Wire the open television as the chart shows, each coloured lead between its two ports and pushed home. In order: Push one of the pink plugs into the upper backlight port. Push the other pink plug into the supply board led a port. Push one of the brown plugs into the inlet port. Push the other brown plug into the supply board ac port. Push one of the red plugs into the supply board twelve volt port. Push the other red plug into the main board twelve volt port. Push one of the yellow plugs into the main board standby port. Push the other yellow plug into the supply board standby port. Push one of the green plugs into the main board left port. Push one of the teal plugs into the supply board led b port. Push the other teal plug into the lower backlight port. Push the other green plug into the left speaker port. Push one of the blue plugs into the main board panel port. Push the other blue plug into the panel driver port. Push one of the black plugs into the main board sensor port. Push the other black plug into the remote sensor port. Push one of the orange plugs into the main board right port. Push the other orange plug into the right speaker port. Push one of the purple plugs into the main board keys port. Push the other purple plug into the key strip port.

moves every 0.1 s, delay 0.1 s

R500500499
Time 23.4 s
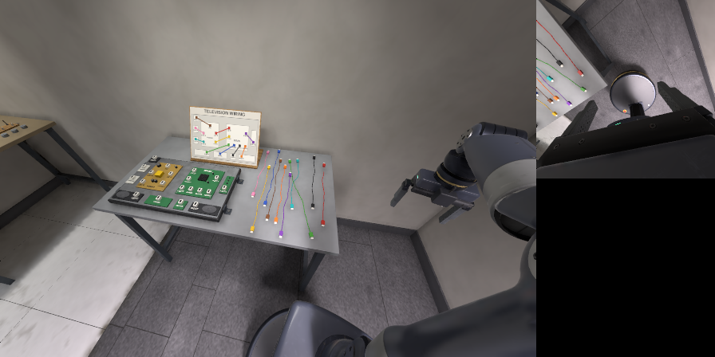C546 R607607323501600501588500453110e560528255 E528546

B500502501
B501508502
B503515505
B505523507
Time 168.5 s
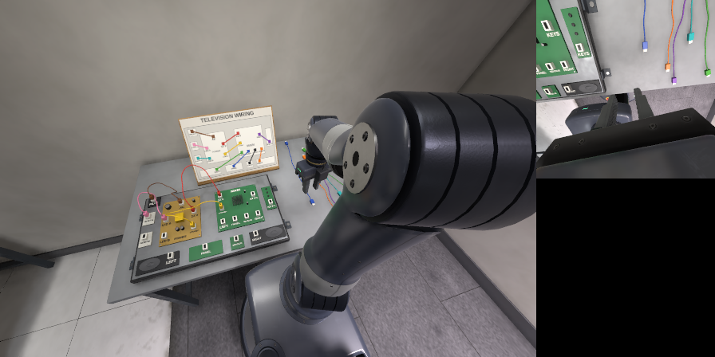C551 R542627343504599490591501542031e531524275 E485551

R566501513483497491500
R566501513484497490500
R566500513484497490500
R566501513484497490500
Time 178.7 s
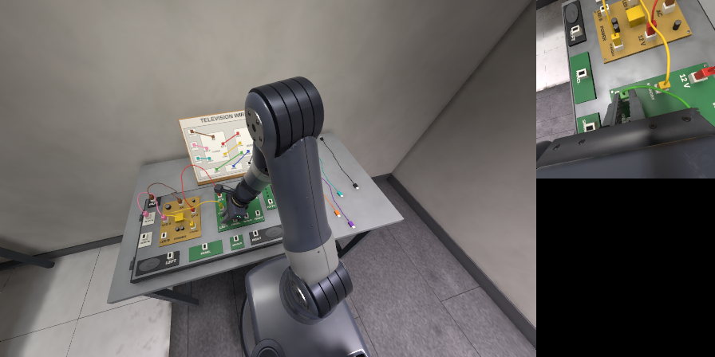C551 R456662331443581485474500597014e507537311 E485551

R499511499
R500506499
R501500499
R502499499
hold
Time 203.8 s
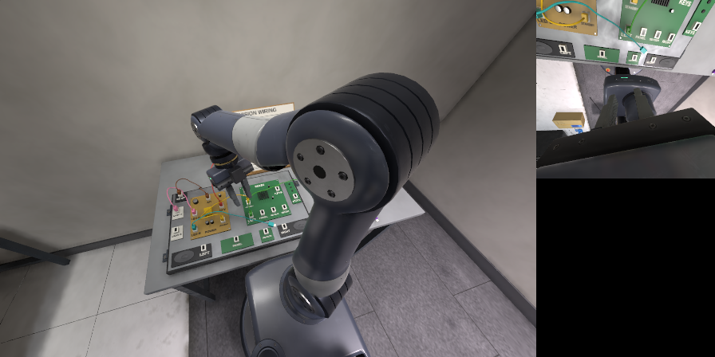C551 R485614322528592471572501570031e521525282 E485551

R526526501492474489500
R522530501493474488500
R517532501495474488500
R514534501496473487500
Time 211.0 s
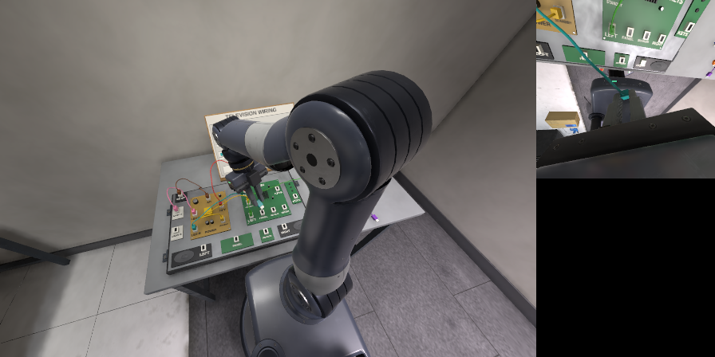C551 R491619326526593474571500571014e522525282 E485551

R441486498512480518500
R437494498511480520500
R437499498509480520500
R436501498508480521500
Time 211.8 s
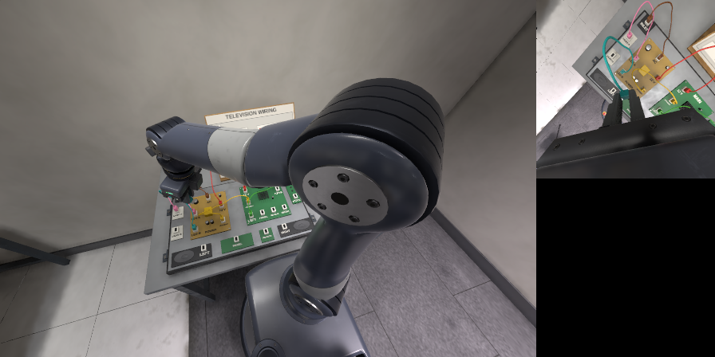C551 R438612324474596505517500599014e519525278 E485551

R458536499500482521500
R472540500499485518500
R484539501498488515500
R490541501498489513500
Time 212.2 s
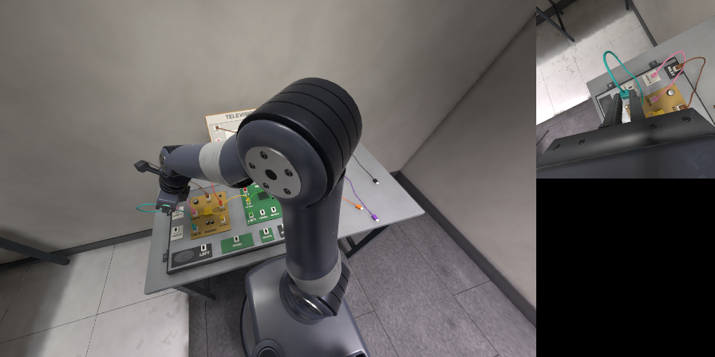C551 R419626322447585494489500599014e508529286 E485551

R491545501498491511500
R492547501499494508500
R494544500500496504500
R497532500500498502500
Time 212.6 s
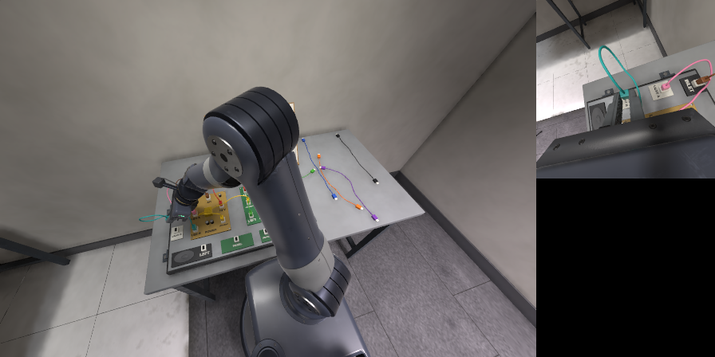C551 R414645323436575484476500597014e495536299 E485551

R500518500
R501507500
hold
hold
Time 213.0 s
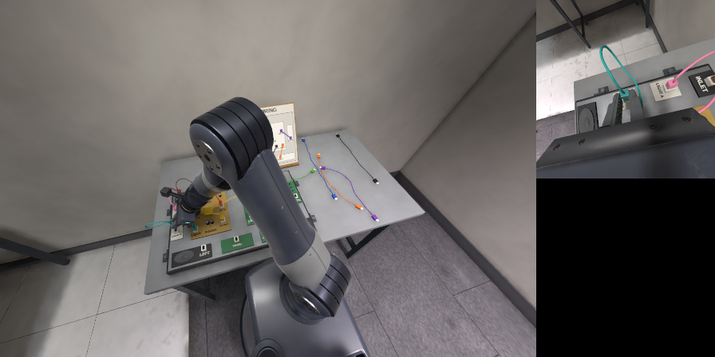C551 R413655323435574483474500597014e489542304 E485551

hold
R501503499
R500508498
R500508498
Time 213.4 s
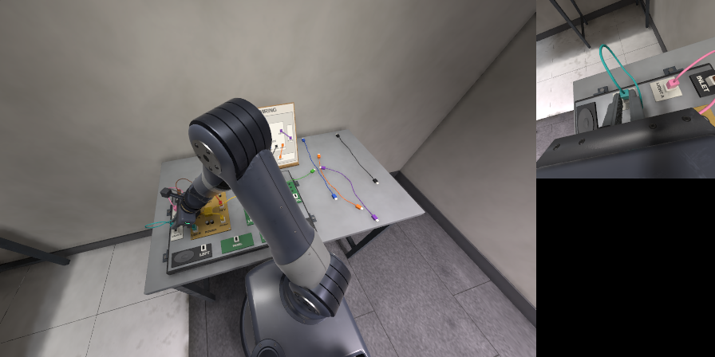C551 R413656322435574483474500597014e488542304 E485551

R501507499
R502508500
R501508500
R501507500
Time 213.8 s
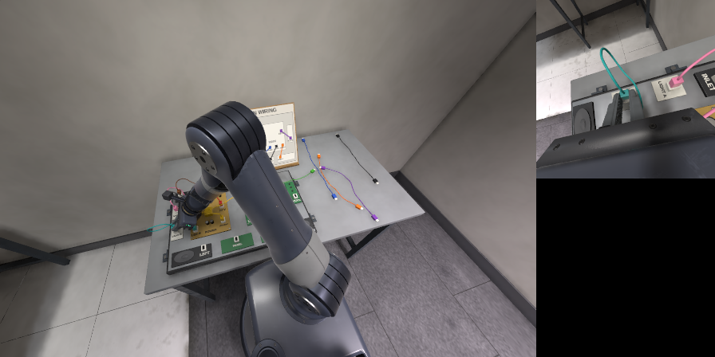C551 R413659322434573482474500596014e486544306 E485551

R501507500
hold
hold
R500510500
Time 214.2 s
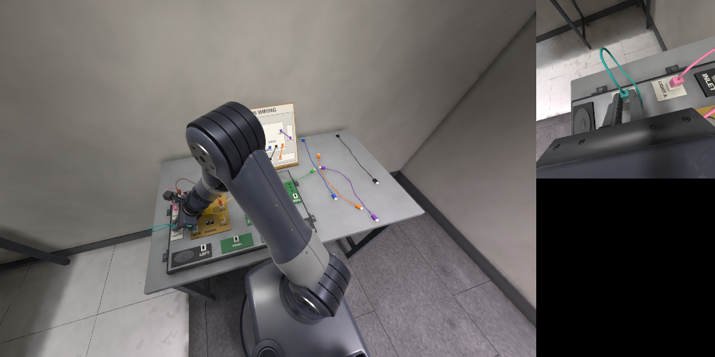C551 R412659322434573482474499596014e486544306 E485551

R499512499
R499512499
R499513499
R499510499
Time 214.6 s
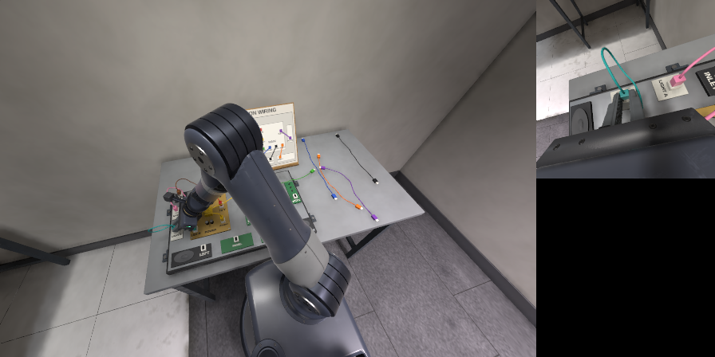C551 R412661322434573483474499597015e484545307 E485551

R499509499
R500505500
R502500500
R502499500
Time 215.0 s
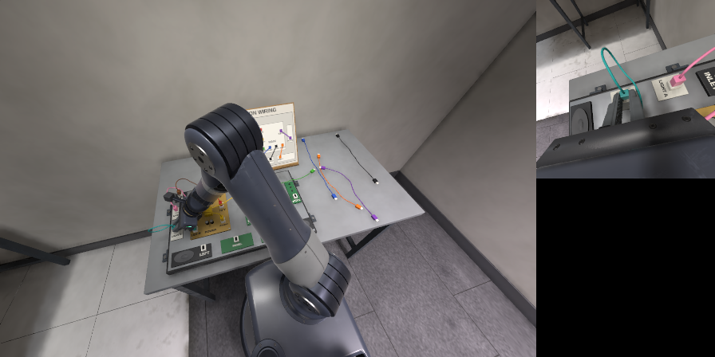C551 R413661322434573483474499597014e485545307 E485551

hold
hold
R502499500500500500512
hold
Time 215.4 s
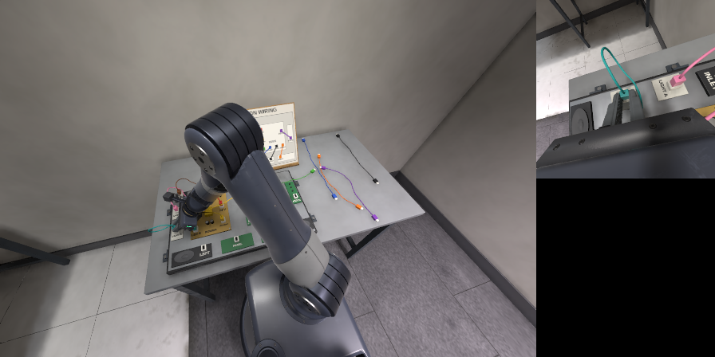C551 R413661322435574483474499597014e485545306 E485551

hold
hold
R505494500
R512483502
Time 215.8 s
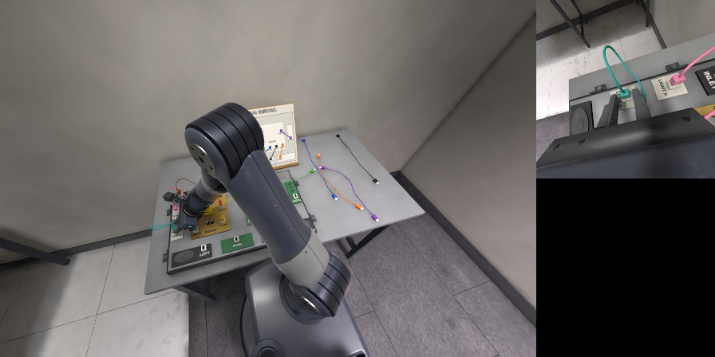C551 R413661322435574483474500597026e485545306 E485551

R519468505500500499505
R524455508500499497500
R524447508501498494500
R522442508503497491500
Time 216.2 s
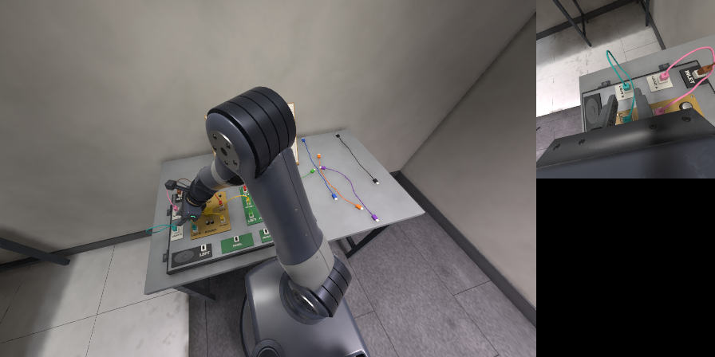C551 R421645325437576482473500596031e496537301 E485551

R524445512504495488500
R533452518505494485500
R543465525505494483500
R552479530506493482500
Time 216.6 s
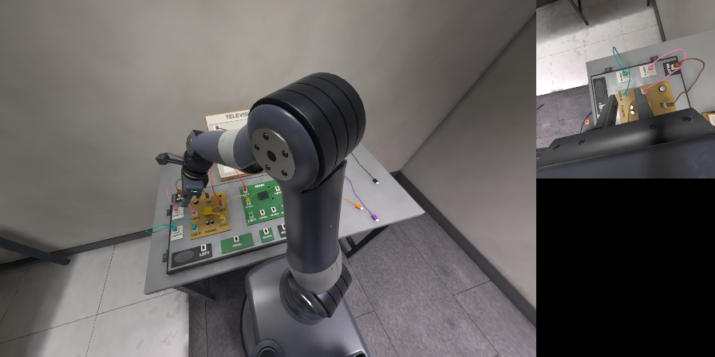C551 R434623331454587484466499594031e511529290 E485551

R556491533507493482500
R559497534508493483500
R559499533508493483500
R559500533508493483500
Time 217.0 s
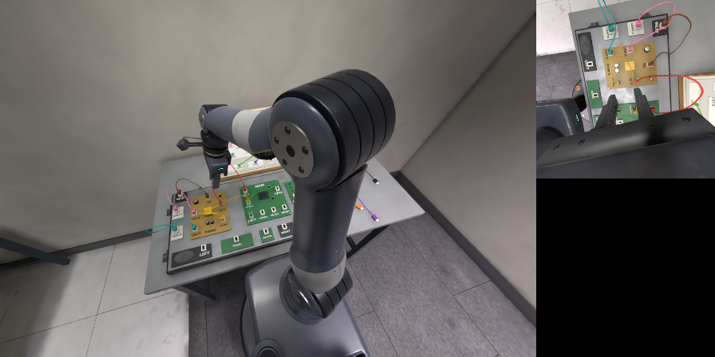C551 R459619346480597491457499590031e516527289 E485551

R559500534509493483500
R559500535510493483500
R560500534510493483500
R559501534510493483500
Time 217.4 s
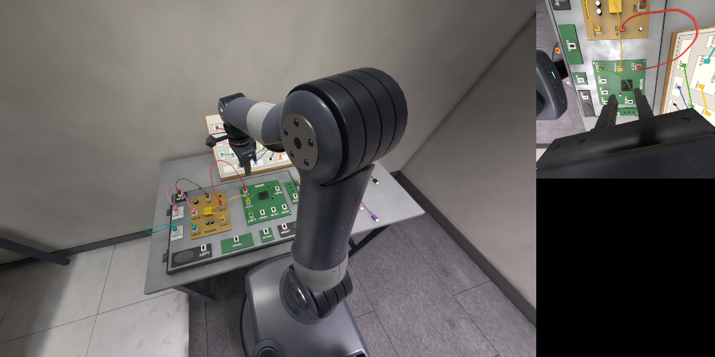C551 R484619360505600504448499586031e519527290 E485551

R559501534511493483500
R559500535511492484500
R559500534511492484500
R558501533512493485500
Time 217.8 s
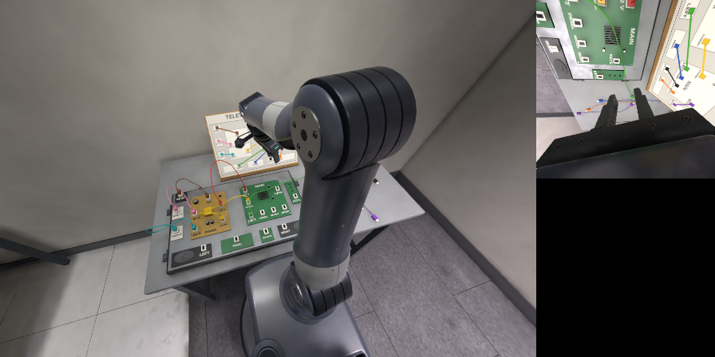C551 R510619375527594521440500580031e522527292 E485551

R558504534513493485500
R556509533512493486500
R552520530512493486500
R544532525513494486500
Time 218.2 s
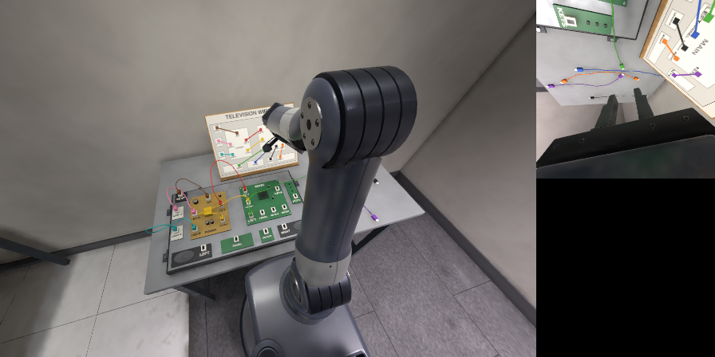C551 R535621390543581540432500573031e525528296 E485551

R534541519512494488500
R522545513510494490500
R514548509509495492500
R512554507507496494500
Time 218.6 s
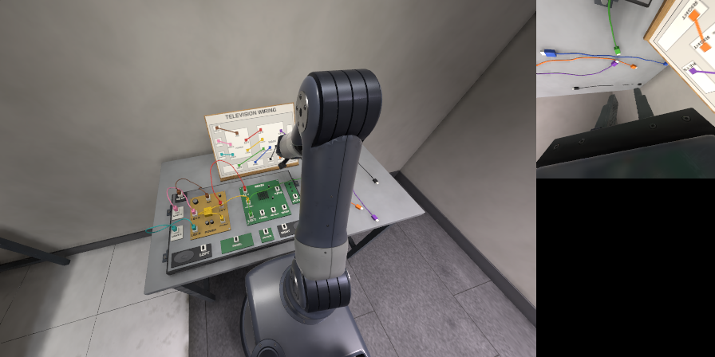C551 R548639397552565556426500568031e525534310 E485551

R511555507505497496500
R510549508504498497500
R509538507
R506523504
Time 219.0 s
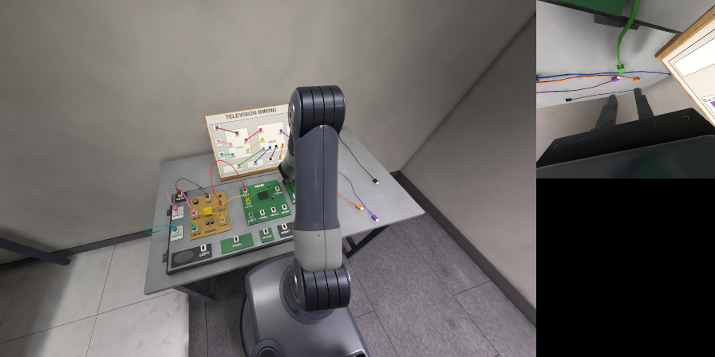C551 R553661401553557562424500565031e525548331 E485551

R503511501
R501503500
hold
hold
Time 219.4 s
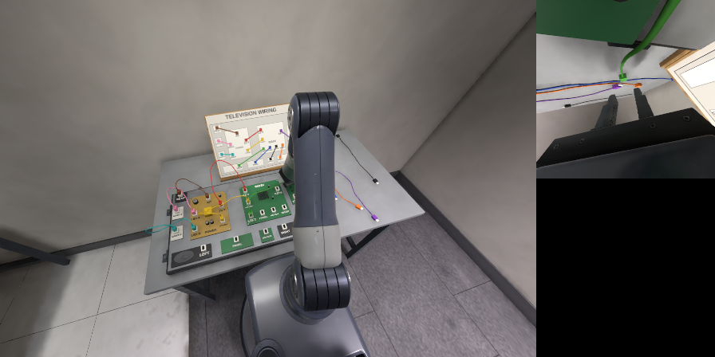C551 R554666402553557562424500565031e525553337 E485551

hold
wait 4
R507509508498504503500
R514519516495509505500
R515522516495508504500
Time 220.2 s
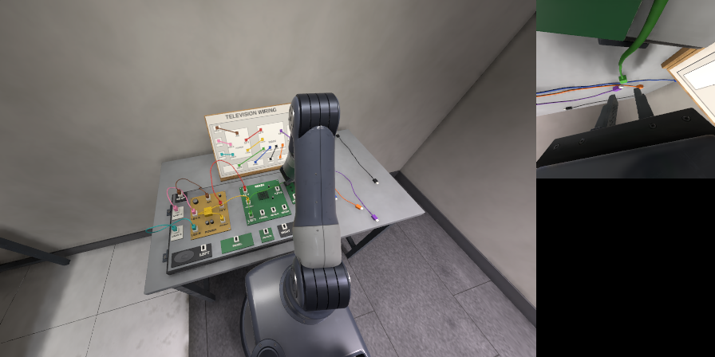C551 R556669405554560558427500568031e526554338 E485551

R510519510497505503500
R507516505499503501500
R504512503
R502506501
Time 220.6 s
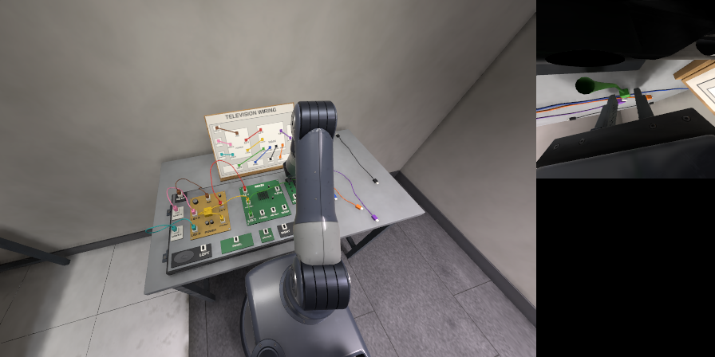C551 R560677409556564552432500573031e528561344 E485551

hold
hold
R501501500500500500468
hold
hold
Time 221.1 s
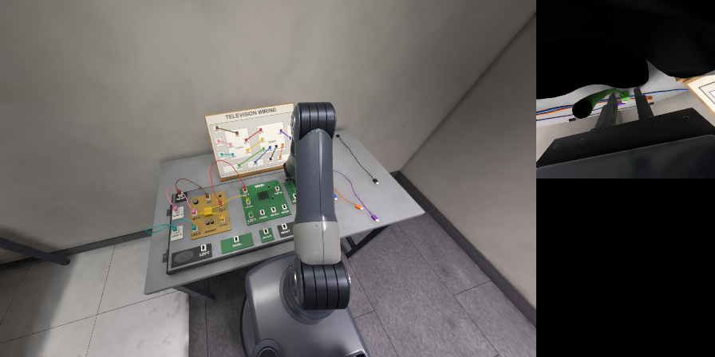C551 R560677409556564552432500573028e528563345 E485551

R502501498499500500500
hold
hold
hold
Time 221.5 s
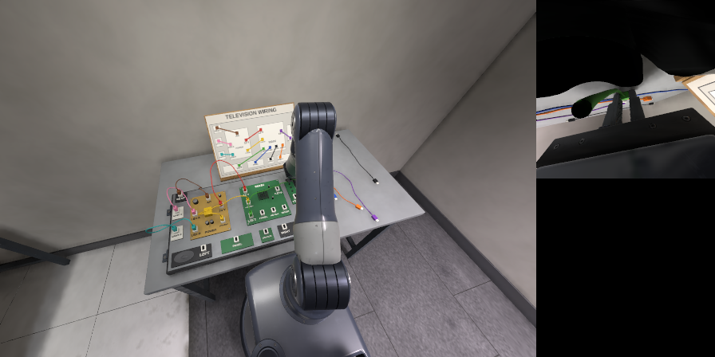C551 R560677409556564552432500573014e529563345 E485551

hold
R500488498501500500500
R499473497503501501500
R495455495507503503500
R492444492512506505500
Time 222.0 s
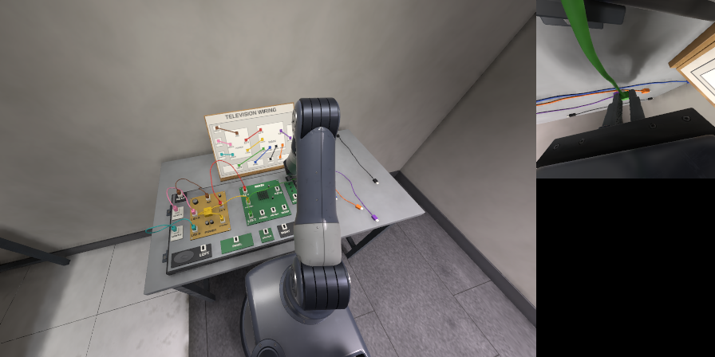C551 R560670409556563554433496574014e528558341 E485551

R490440491516511508500
R491445491519515511500
R492453492520516513500
R493458493520517514500
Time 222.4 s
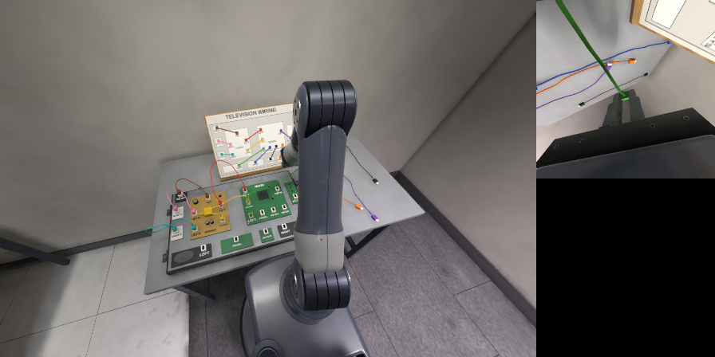C551 R556645405558556559449468580014e526543326 E485551

R494463493519517514500
R493464493520516515500
R490465491520515515500
R487466488519515516500
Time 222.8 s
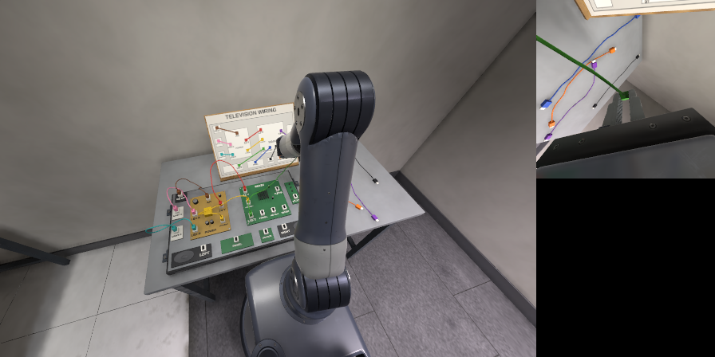C551 R552628402560552561480436574014e525535313 E485551

R483468484519514517500
R479472480518513518500
R472477476518513520500
R468484472516513521500
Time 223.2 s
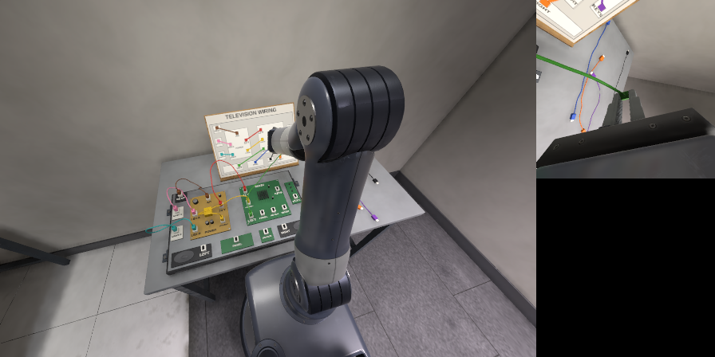C551 R543615394560550563515417553014e524529299 E485551

R464491468515513522500
R462496466514512523500
R460499465513512523500
R459500464511513524500
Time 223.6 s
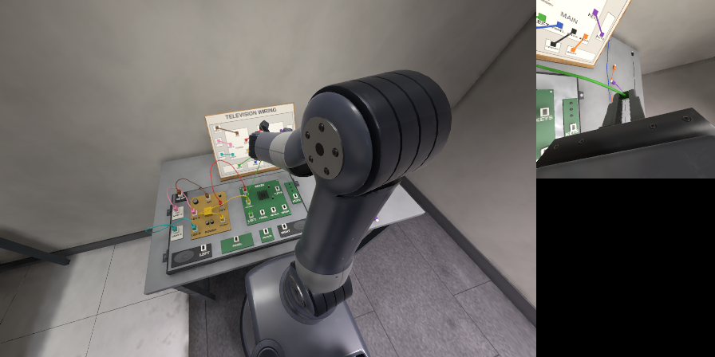C551 R527611380554555564551419527014e524526285 E485551

R457501463510513525500
R457501463510513525500
R456501462509514525500
R456501462507514526500
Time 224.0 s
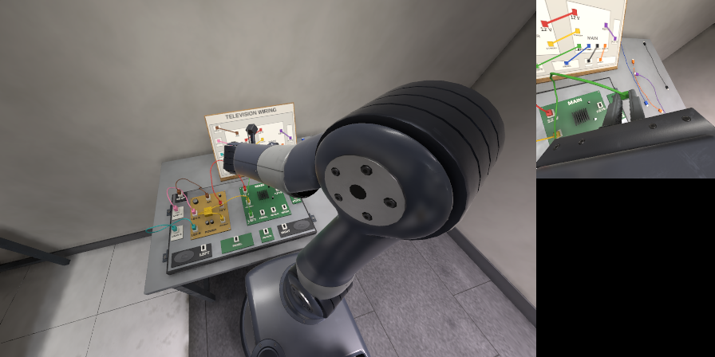C551 R508611364544563564581442502015e526524276 E485551

R456501462505514526500
R455500462504515525500
R454500461502517524500
R453501460500519524500
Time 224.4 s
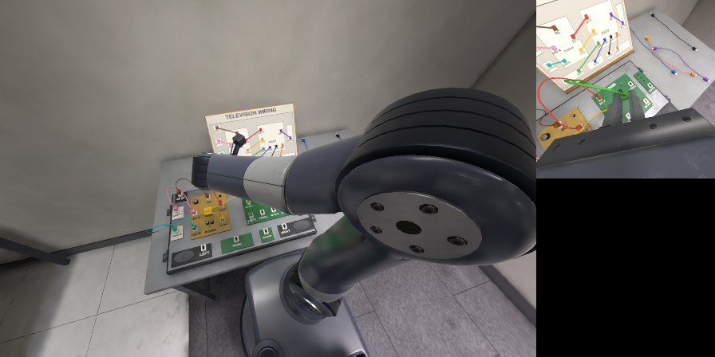C551 R488611347532573560595477478015e529524272 E485551

R453501459499520523500
R453501458498521521500
R453502458497523519500
R454505459495525517500
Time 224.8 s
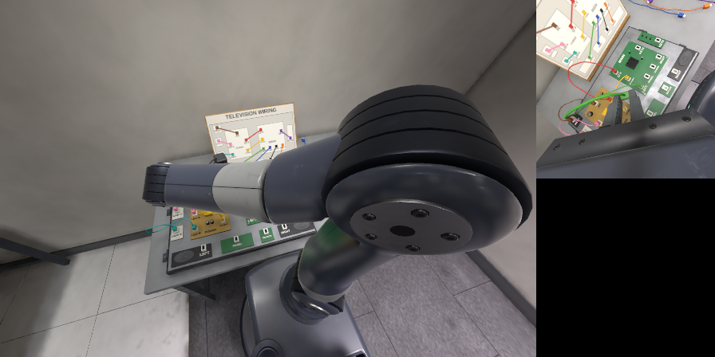C551 R467612328523583551586507449015e526524273 E485551

R457514461494527512500
R461525465494528506500
R470538473495528500500
R479548480496527495500
